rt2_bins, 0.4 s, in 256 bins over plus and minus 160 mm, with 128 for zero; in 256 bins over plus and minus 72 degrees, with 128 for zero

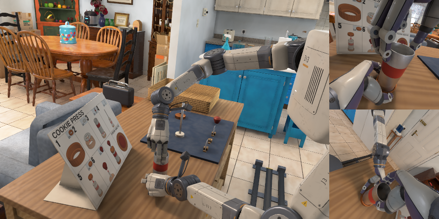R 527 -90 134, 0 0 -100, -6 100 0, 49, tips 16 14 124, 23 78 126, 6 77 126, -10 43 56, -22 42 51. L 525 -85 19, -4 -74 -67, -100 5 0, 58, tips 15 -11 124, 24 -84 125, 6 -84 125, -11 -43 56, -22 -42 51. Base. Camera 483 718 656, 5 -92 -38, -99 -9 8

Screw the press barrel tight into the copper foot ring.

0 128 128 128 129 128 121 166 128 128 128 128 128 128 128 128 128 128 128 128 128 128 128 128 128 128 128 128 128 140 128 128 128 128 128 128 128 128 128 128 128 128 128 128 128 128 128 128
